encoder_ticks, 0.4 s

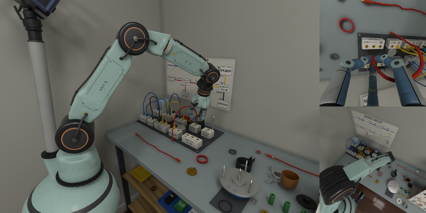R joints 23 26 89 22 62 -100, 504 -142 200, 8 26 -96, 40 88 27, 7, tips 0 -11 146, 11 7 146, -9 6 145. Torso joints 274. Base. Camera -154 -593 590, 62 69 -38, 73 -68 -5
2312,2343,3056,2296,2749,911,7,0,-11,146,11,7,146,-9,6,145,274,0,0,2048

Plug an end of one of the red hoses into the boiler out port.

2216,2378,3030,2273,2798,758,0,-1,3,139,-9,-5,133,7,-1,136,274,0,0,2048
